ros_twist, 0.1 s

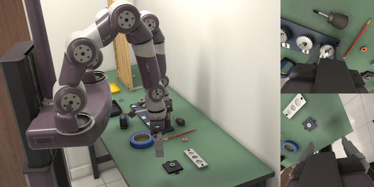R 331 -114 177, 0 0 -100, 0 -100 0, 94. L 346 290 37, -1 0 -100, 56 -83 0, 47. Base. Camera 374 -1259 933, -7 90 -43, 99 3 -10

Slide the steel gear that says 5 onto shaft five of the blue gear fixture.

right_twist: {linear: {x: 0.000, y: 0.000, z: 0.000}, angular: {x: 0.00, y: 0.00, z: 0.00}}
right_gripper: {position: 0.094}
left_twist: {linear: {x: 0.000, y: 0.000, z: 0.000}, angular: {x: 0.00, y: 0.00, z: 0.00}}
left_gripper: {position: 0.028}
cmd_vel: {linear: {x: 0.000, y: 0.000}, angular: {z: 0.00}}
